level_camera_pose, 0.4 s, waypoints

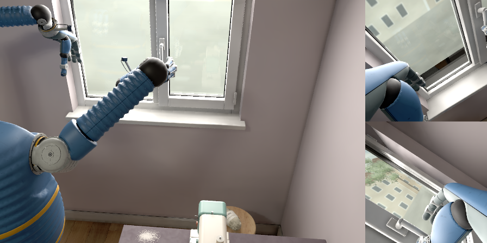R -113 627 1684, 9 -1 100, 100 0 -9, 51, tips 27 40 198, 37 116 200, 7 118 200, -22 115 194. L -558 595 1526, 0 100 0, -8 0 -100, 154, tips 26 17 196, 37 -167 199, 7 -168 200, -22 -169 194. Camera 1975, 1 52 86, 100 -1 0
R472657671509499600600500491051t500500500i500500500m500500500r500500500 L361649631500600500492500400154t500500500i500500500m500500500r500500500

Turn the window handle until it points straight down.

R469657655508498600600500492070t500488500i500506499m500505499r500508499 L359649632500600500492500400154
